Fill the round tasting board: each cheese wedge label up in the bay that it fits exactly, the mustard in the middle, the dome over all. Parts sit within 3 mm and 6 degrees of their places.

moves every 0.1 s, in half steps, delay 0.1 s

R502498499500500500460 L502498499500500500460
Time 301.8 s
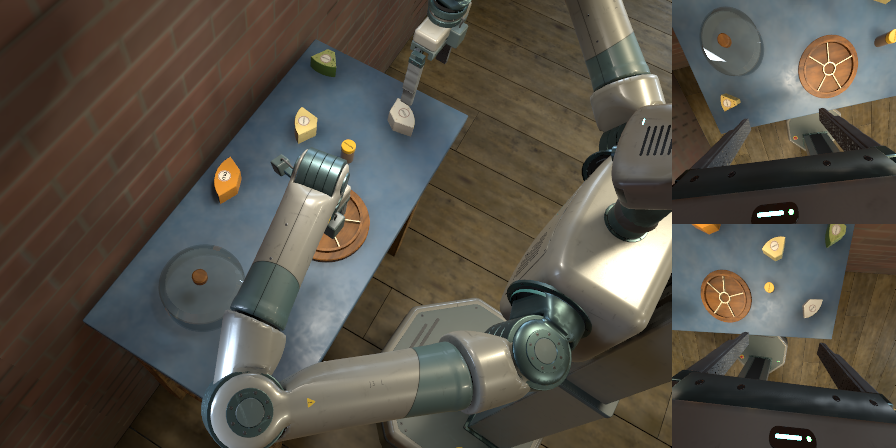C563 R559733453500600500558500582128e626683503 L505750363500600500557500582128e483696283

R503502500500500500460 L500500503500496500460
R502506503500502500460 L496504508500492500460
R504522512500508500482 L483516527499476498484
R505544524500514500500 L463530551499454498500
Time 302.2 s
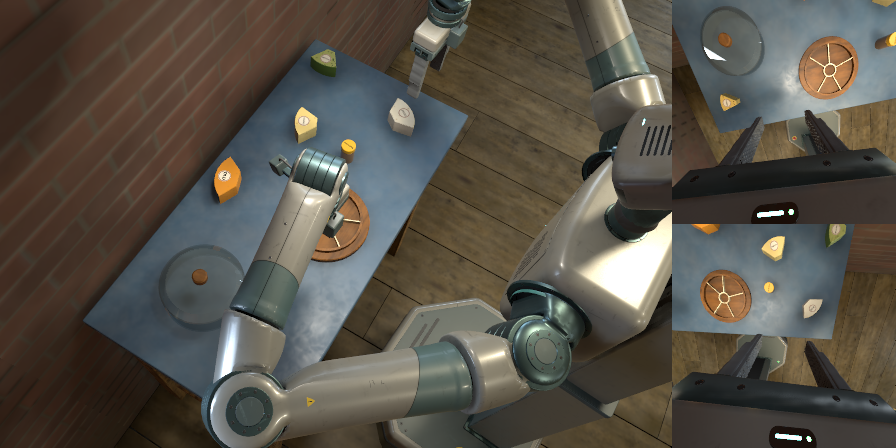C563 R559733453500600500558500582080e626683503 L505751364500600500556500583077e483697283

R504570537500522500500 L442548581498430497500
R504592547500526500500 L426564602499412496500e483526586
R506606553500530500500 L416576614499402496500e484528595
R506612553501530502500 L413580619502398496500
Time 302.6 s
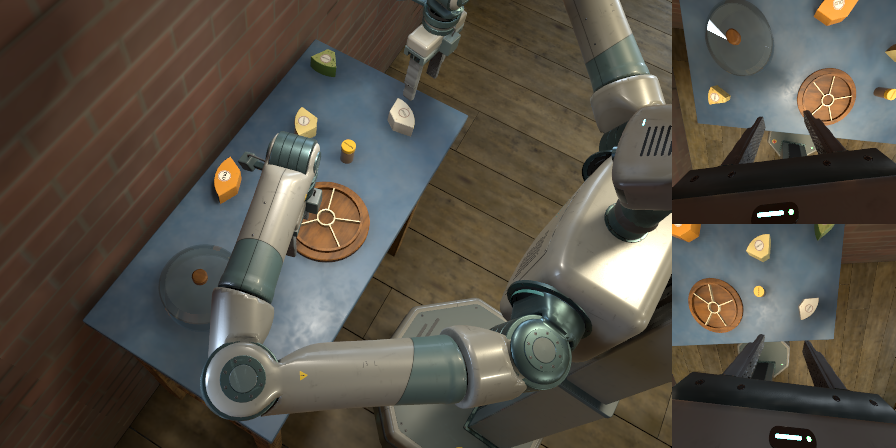C563 R560745459501600500567500574072e628689506 L495759377504600499519500598072e480699293

R507614551501530502500e531564520 L411582620502396496500
R506614550501530502500e529560516 L411582620503396498500
R506614553500532500500e530558515 L410582621503394498500
R506614553500532500500 L410582621503394498500
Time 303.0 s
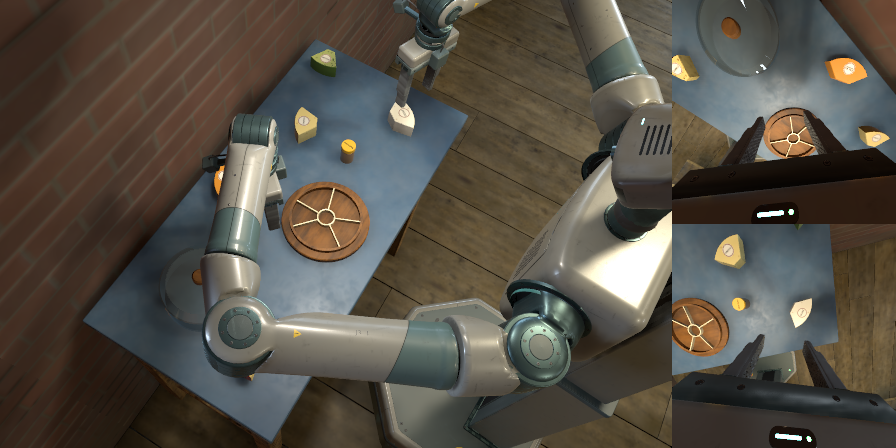C563 R560764468500600500579500561072e634700509 L480773397507600502461501592072e479705309

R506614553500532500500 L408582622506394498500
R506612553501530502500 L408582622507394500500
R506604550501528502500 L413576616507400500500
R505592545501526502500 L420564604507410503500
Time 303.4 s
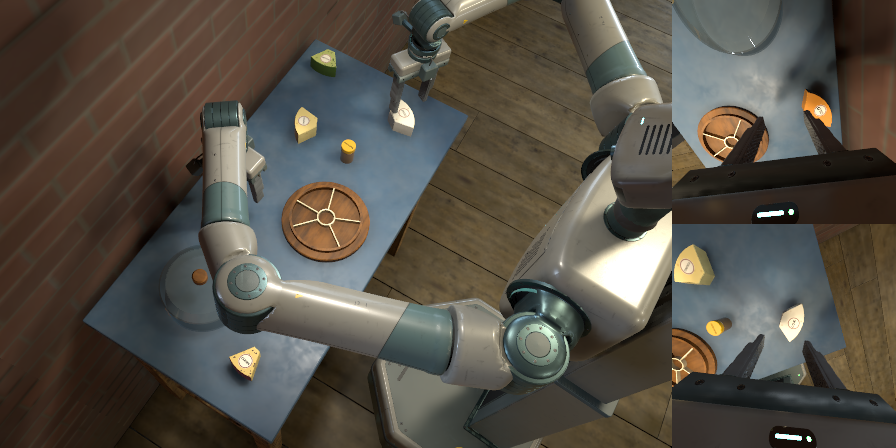C563 R561783477501600500589500546072e638709511 L465787418506600507416502553072e480713327

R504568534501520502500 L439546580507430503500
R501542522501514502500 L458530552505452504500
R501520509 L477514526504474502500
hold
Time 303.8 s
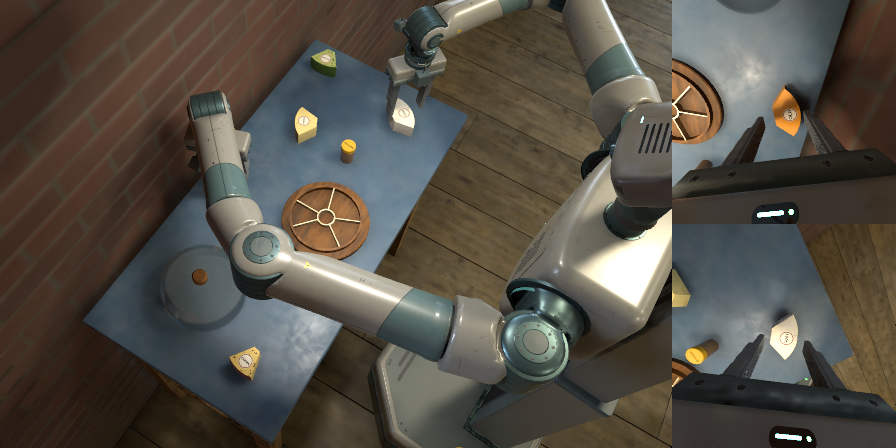C563 R562795483500600500594500535072e641716512 L455795431503599511402501518072e485719343

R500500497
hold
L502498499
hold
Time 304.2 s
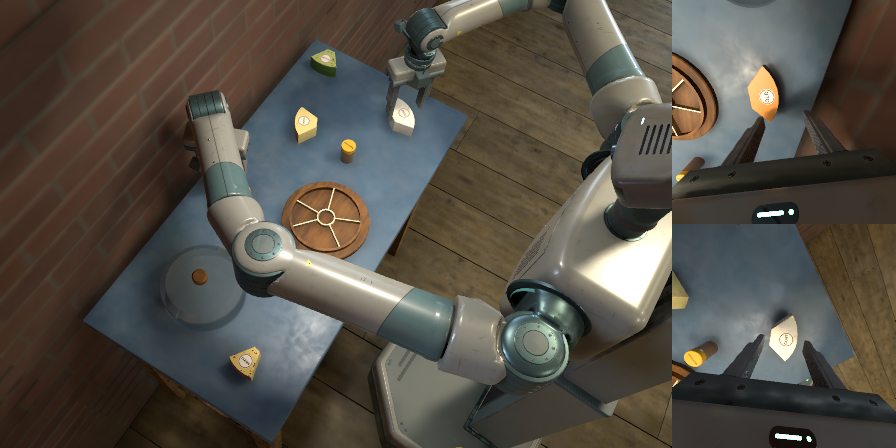C563 R562796483500600500594500535072e641717512 L455795432502599512401500515072e485720345

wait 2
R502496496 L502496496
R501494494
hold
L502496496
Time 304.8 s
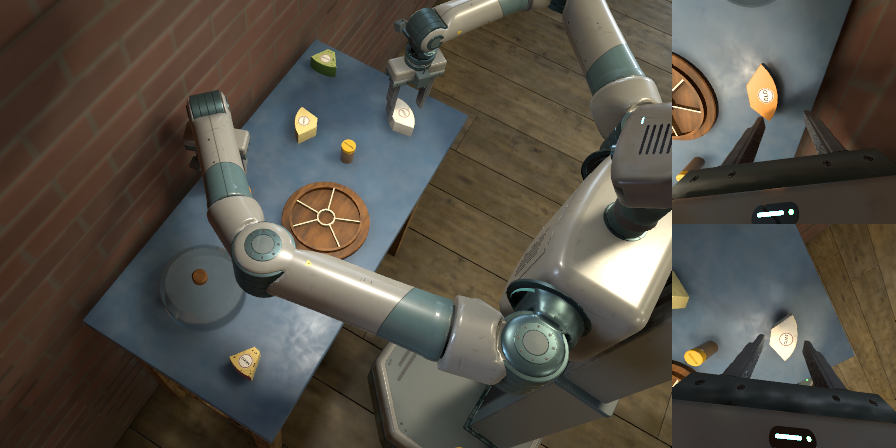C563 R562795483500600500594500535072e641717512 L455795432502599512401500515072e485720345

R500498497
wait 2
L504490495
L504480492498500501500
L508456484496502501500
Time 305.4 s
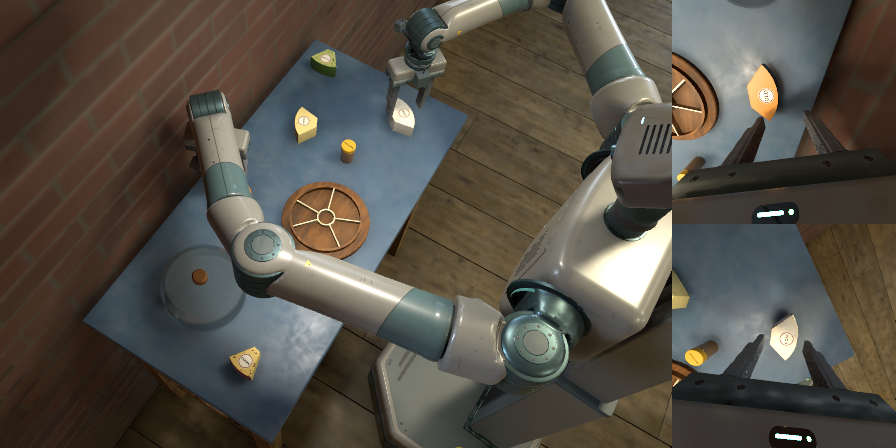C563 R561795483500600500594500535072e641717512 L455794432502599512401500515072e485720344

L512438479494504502500
L516434471493506500500
L520446466491506501500
L522482462491506501500
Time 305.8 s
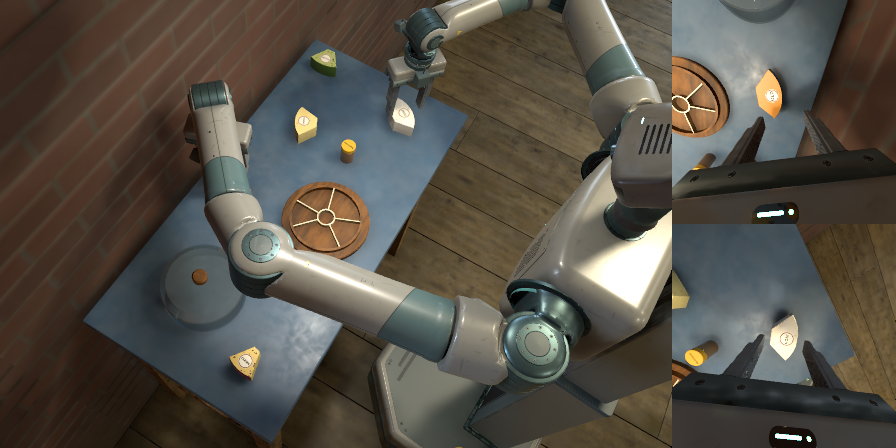C563 R562795483500600500594500535072e641717512 L457785429501600509401500517072e484714342

L521516460490506503500
L519552462491506501500
L520572466491506501500
L515582472493506500500
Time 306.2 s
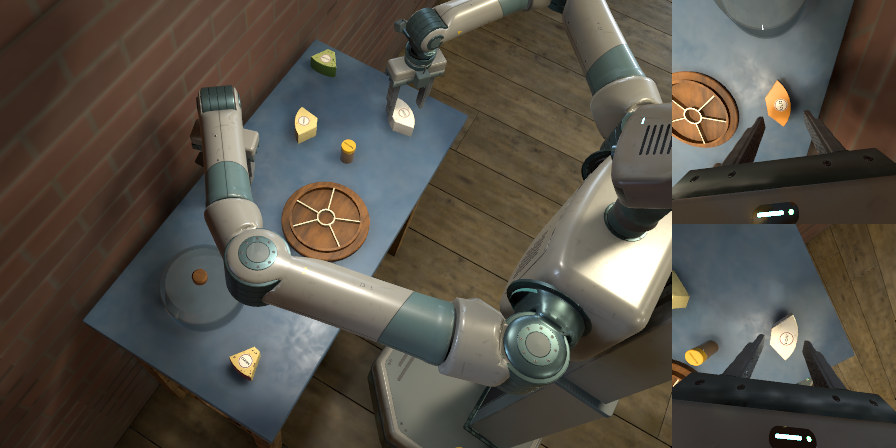C563 R562795483500600500594500535072e641717512 L460788423500600503402500521072e483713339

L510580480
L506568488497502500500
L504552495
L502532496
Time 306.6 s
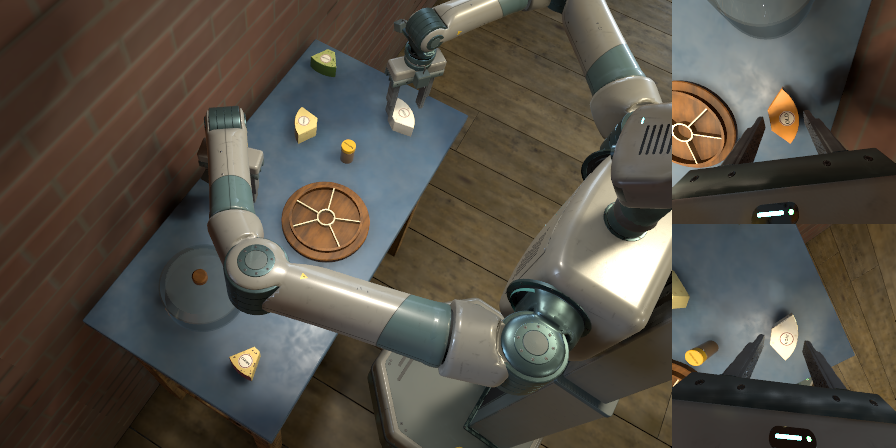C563 R561795483500600500594500535072e641717512 L461801420500600500403500523072e483720338

L500518497500500500497
L502510496
L500508497
L502506499500500500497
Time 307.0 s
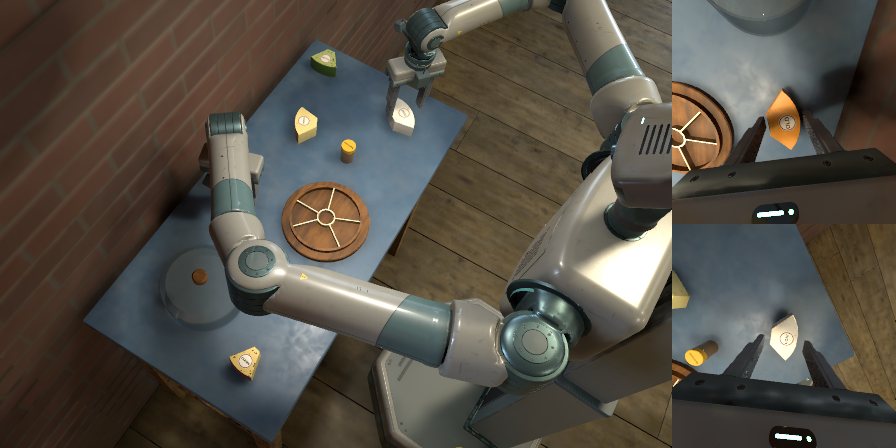C563 R561795483500600500594500535072e641717512 L461805420500600500403500523069e483723338

L502504499
L502502499500500500497
hold
L500498497501500502497
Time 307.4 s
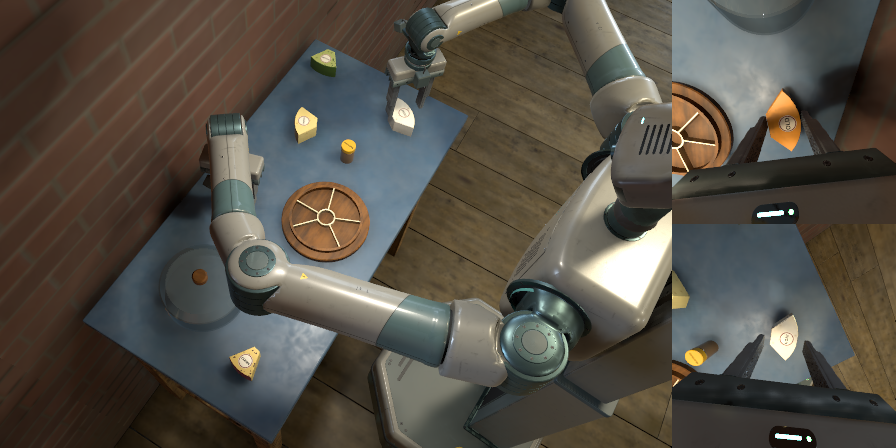C563 R561795483500600500594500535072e641717512 L461806420500600500403500523063e483723338

hold
L500498497500500500497
L500498497500500500500
L502498499500500500497
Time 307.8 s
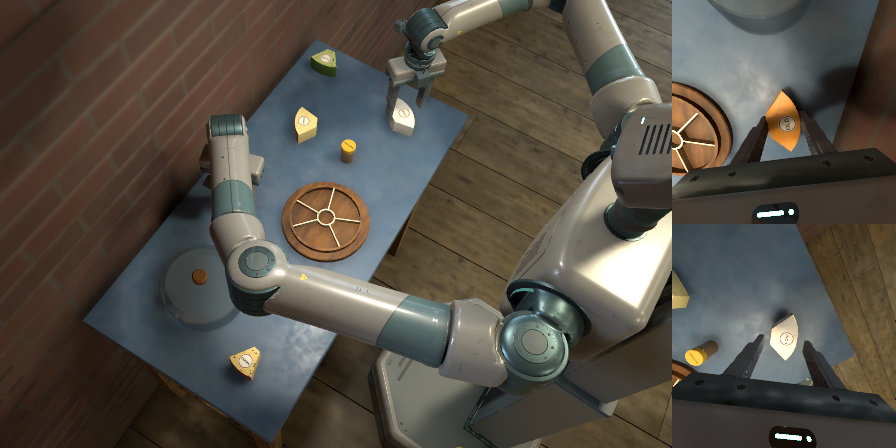C563 R561795483500600500594500535072e641717512 L461806420500600500403500523057e483723338

hold
L502498499500500500497
L505494497500498500500e502494506
L510486493500494500500
L528466485500478500500
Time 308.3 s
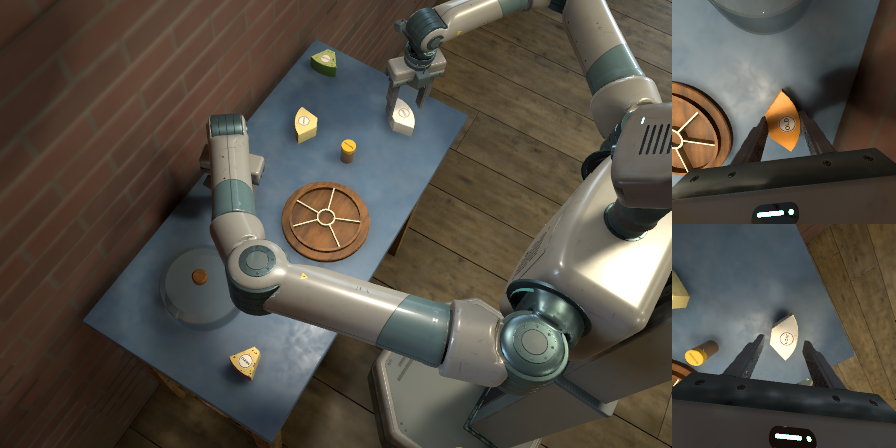C563 R561795483500600500594500535072e641717512 L462806420500600500403500522056e483723338

L552440473500458500500
L578424461500436500500
L600420451500418500500
L614436443500406500500
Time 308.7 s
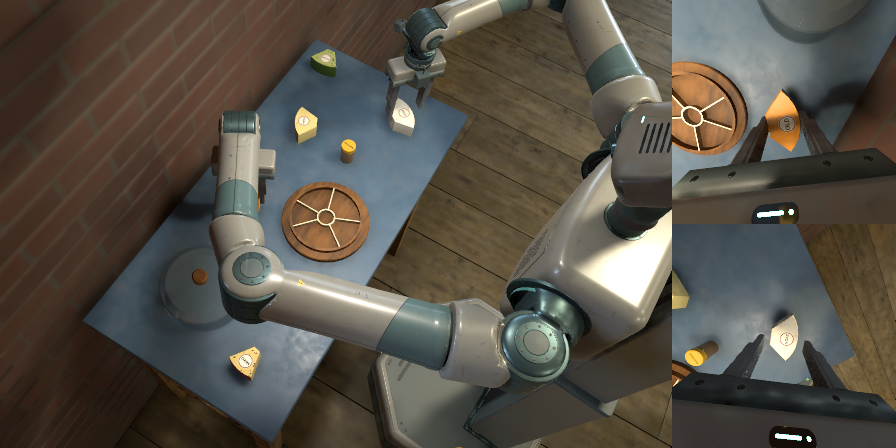C563 R561795483500600500594500535072e641717512 L470797416500600500400500498056e481718333

L620458441502400499500
L622482440502398499500e494482453
Re492498499 L622500440500398497500
L617510444499404498500
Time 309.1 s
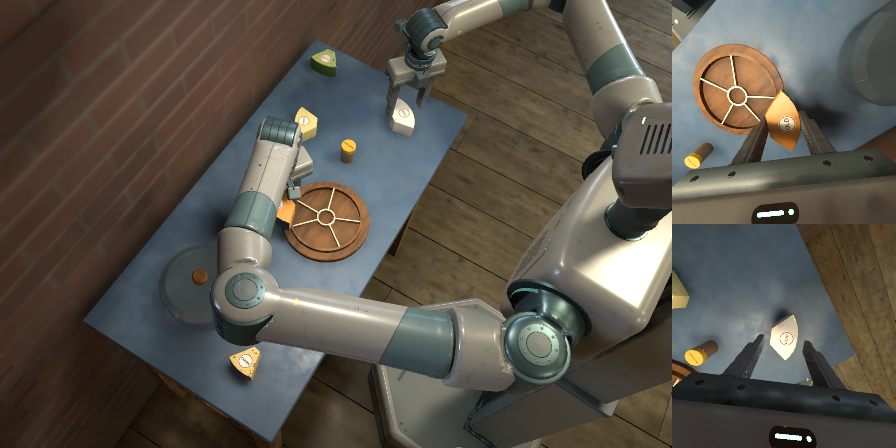C563 R562795483500600500594500535072e641717512 L489791406499600501417500445056e479712323

L606516449499412498500
L586516458499430498500
L558514471499452498500
L533506484499474498500
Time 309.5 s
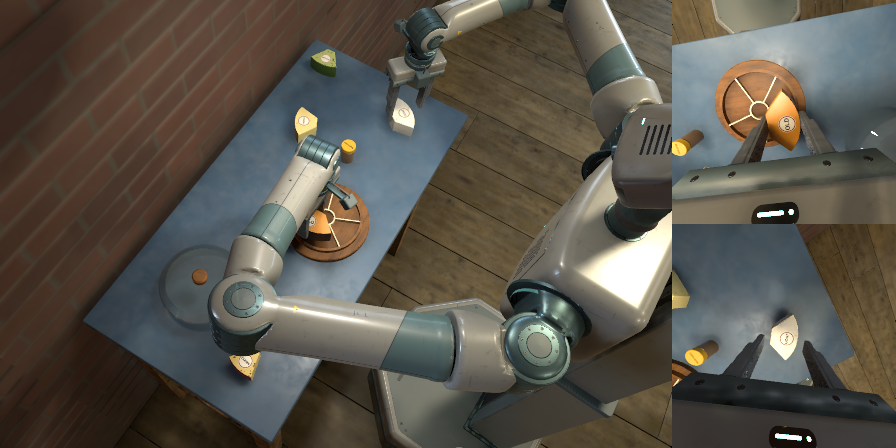C563 R561795483500600500594500535072e641716512 L506794398499600500452500412056e479712319

L516502491
L507498495500496500500
hold
hold
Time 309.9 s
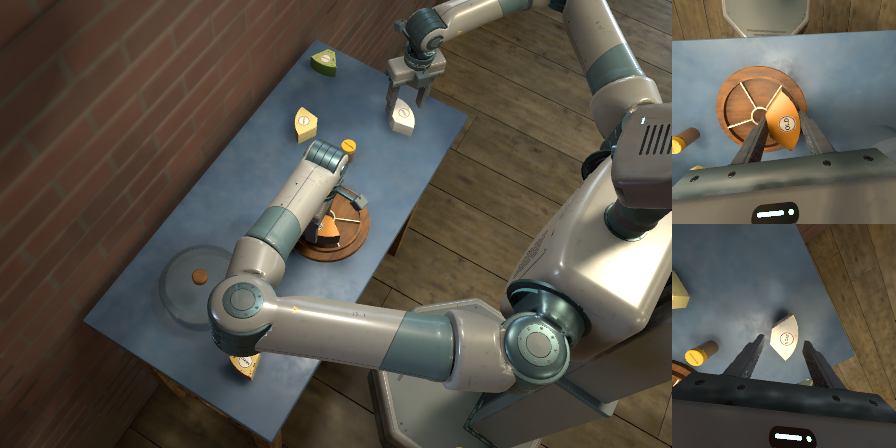C563 R561795483500600500594500535072e641716512 L509794397500600500459499409056e479713319

hold
L502504499
L502510499500500497500
L502520499
L500524497
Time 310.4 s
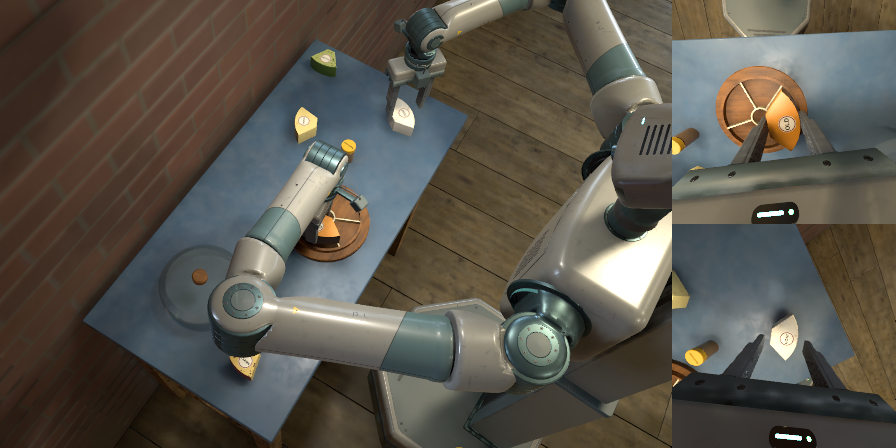C563 R561795483500600500594500535072e641716512 L509796397500600500459500409056e479713319

L500526497
L500524497
L502520499
L502516499
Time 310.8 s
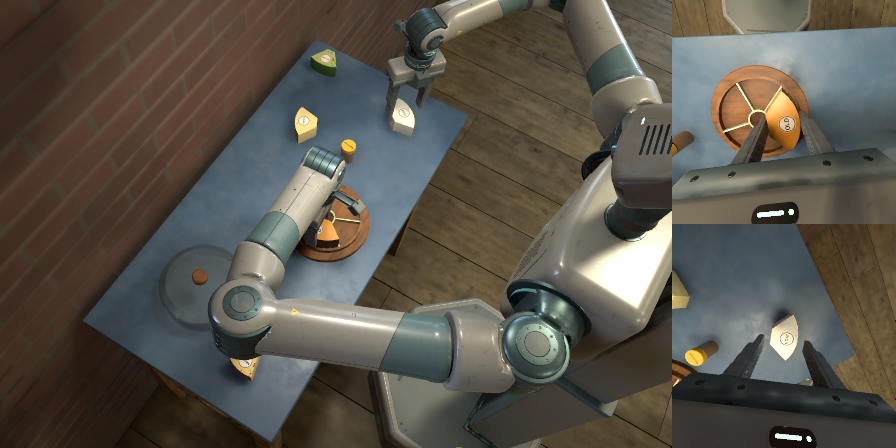C563 R561795483500600500594500535072e641716512 L508800397501600500459500409056e479716319

L502510499
hold
hold
hold
L500500497500500500508
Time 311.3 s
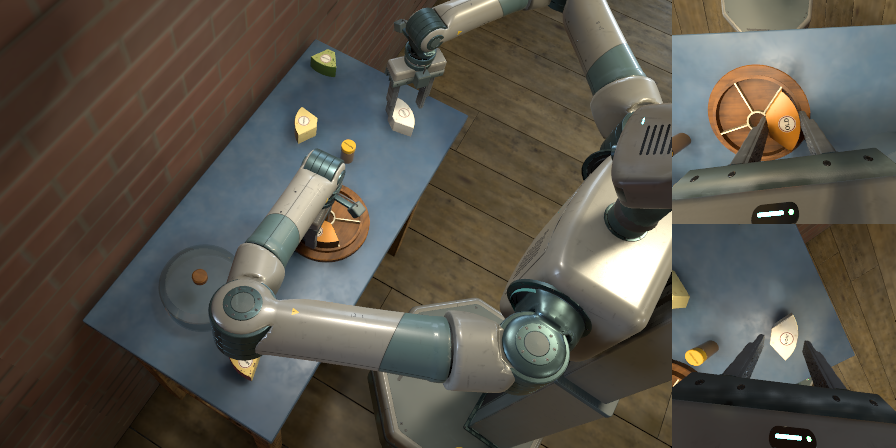C563 R561795483500600500594500535072e641716512 L509802397501600500459500409056e479718319

hold
hold
hold
R502502499 L502494499
R502512499 L502486499
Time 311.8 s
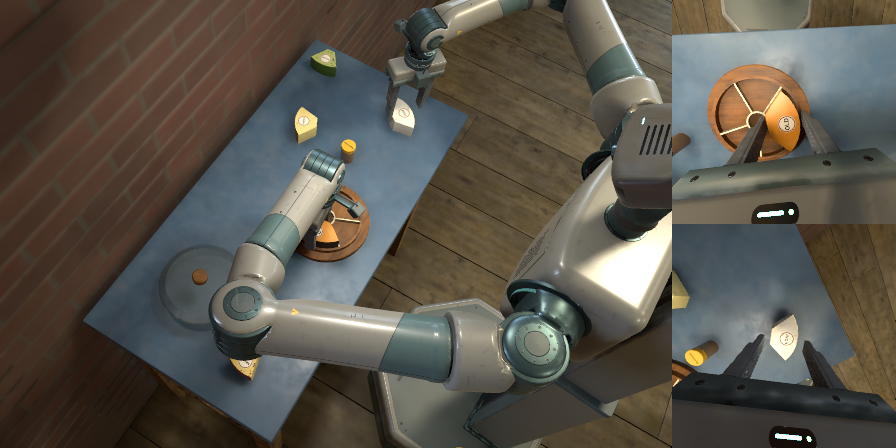C563 R561795483500600500594500535072e641716512 L508802397501600500459500409064e479718319

R502524499 L502468499
R500536500 L502448499
R500540500 L499442491
R500540500 L492450479500502500500
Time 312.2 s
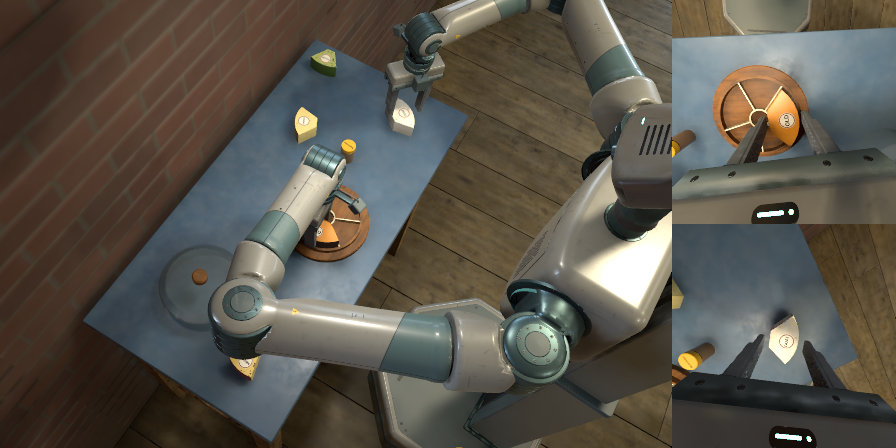C563 R561800483500600500594500535072e641718512 L509797397501600500459500409064e479716319

R502534499500500500497 L480468451500504500500
R500524497 L464484418500508500500e497488409
R500514497500500500497 L450494386500512500508e501494377
R500508497 L441496365500514500500e508496357
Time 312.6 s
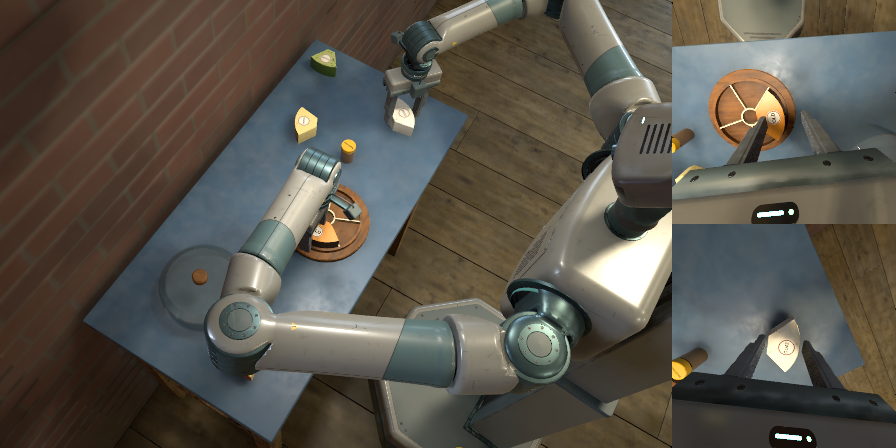C563 R561805483500600500594500535066e640721511 L505792389501600500456500410064e478712311

R500504497500502500497 L437498356500516500500e518500342
L434498353500516500500e529502337
R502500499500500500497 L433500351500516500500e539504344
L433500351498516501500e547506346
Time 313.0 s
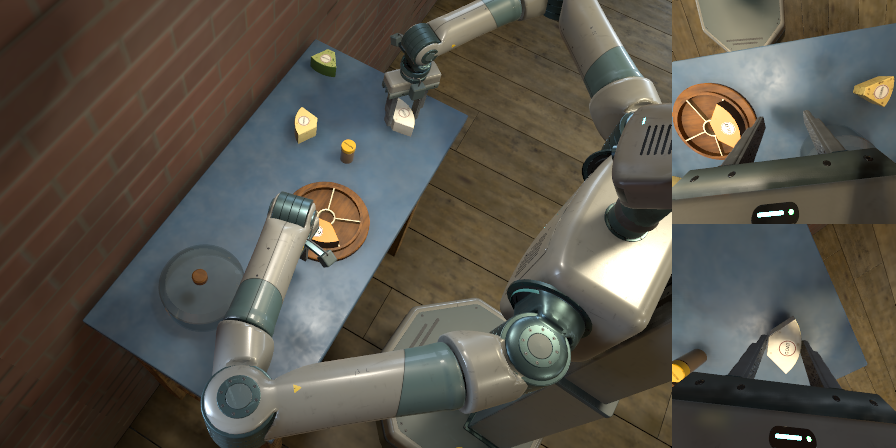C563 R561806483500600500594500534060e640722511 L494792366501600501448501414072e481712285

R502496499500500500497 L433504351498516501500e554510358
R502498499 L436510352498518501500e561512368
R502498499500500500497 L438514358498516501500e563510379
L444518370498514501500
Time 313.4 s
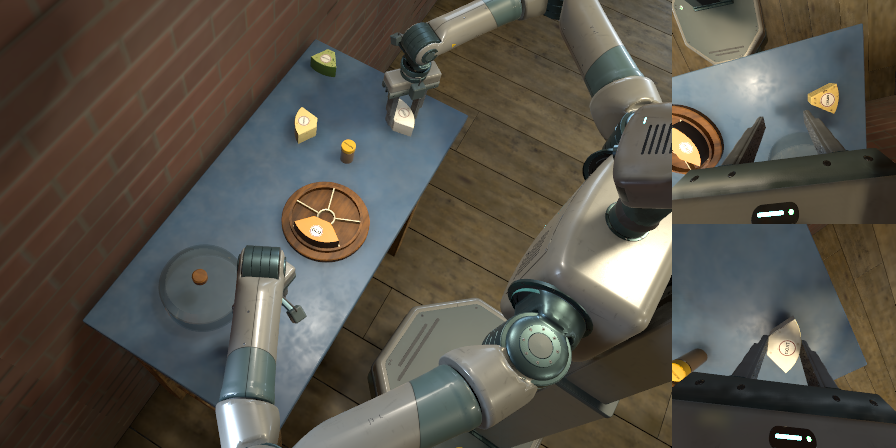C563 R561806483500600500594500534057e640721511 L483792344500600501441501419072e489713260

R502500499500500500497 L455514399498512501500
L471510432
L483504463
L494500485
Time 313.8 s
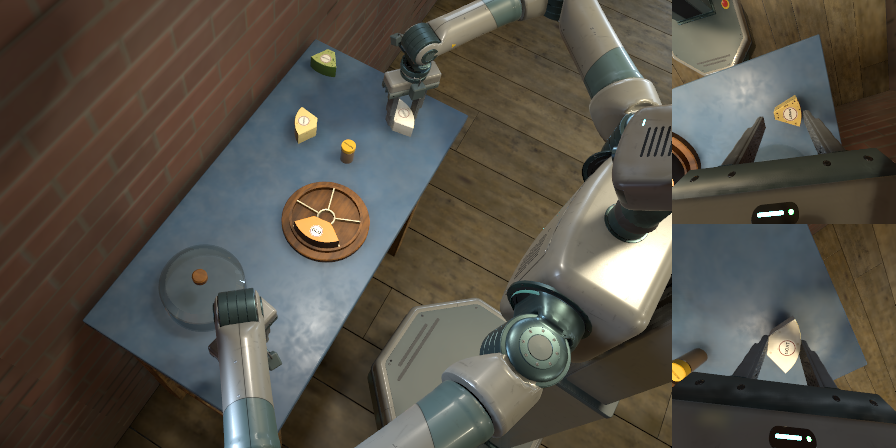C563 R561806483500600500594500534056e640722511 L475795325500600500435500424072e498715245

hold
hold
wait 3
L502498503
hold
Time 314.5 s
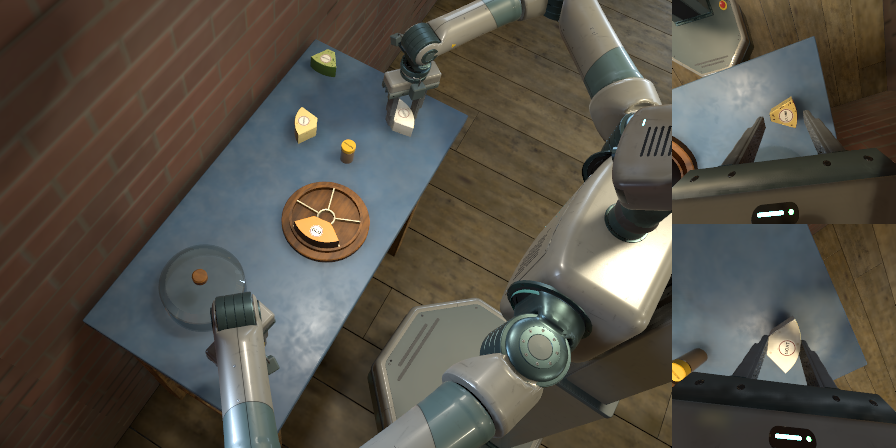C563 R561806483500600500594500534056e640722511 L474796324500600500435500424072e499715244

hold
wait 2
R498492494
R493482483500498500500
R477456455500494500500
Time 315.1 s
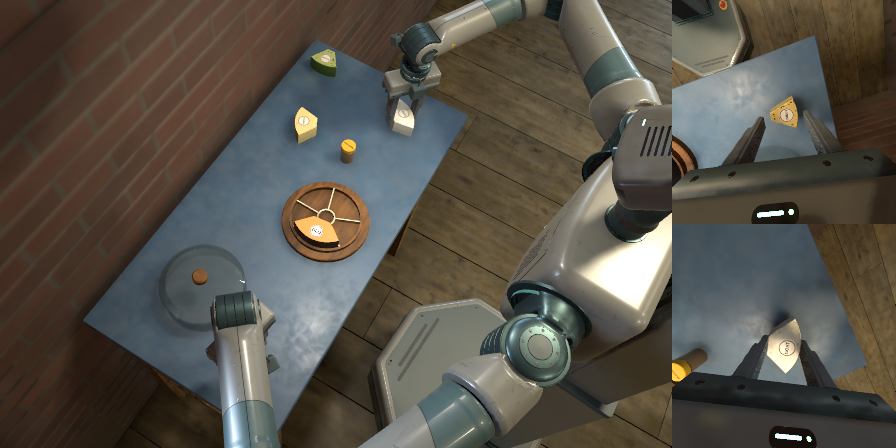C563 R561806483500600500594500534056e640722511 L474796324500600500435500424072e499715244

R461430425501490502500
R443408393501488502500e403456481
R434402373500486500500e382450469
R428418362502484499500e367452458
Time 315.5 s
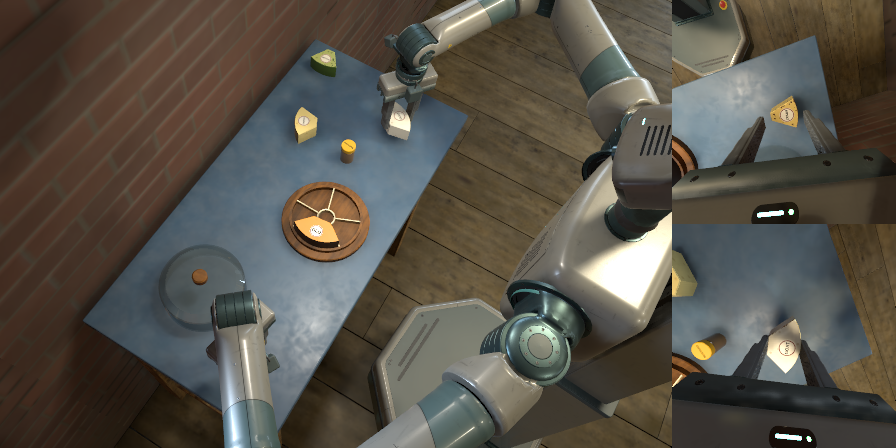C563 R555797473500600500592500538056e631718510 L474795325500600500435500424072e499715244

R426440359500484500500
R426466359500484500500
R426482359498484501500
R428498357500484500500
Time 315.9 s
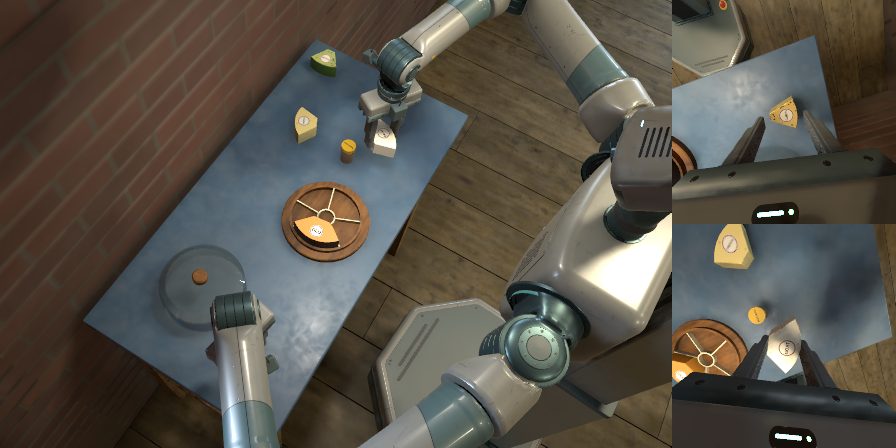C563 R543786450500600501589500546056e609711502 L474796324500600500435500424072e499715244

R430510361498484501500e372510414
R433514371498486501500e383512412
R441516387498486501500e406512420
R459514419e431514438
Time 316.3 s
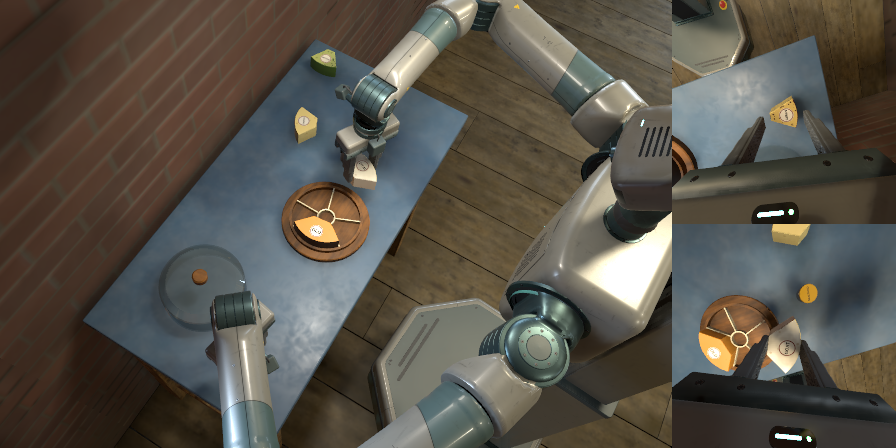C563 R530787427501600501584499554056e588712489 L474796324500600500435500424072e499715244

R477510450498494501500e460508462
R491500477e483502483
Re493504493
hold
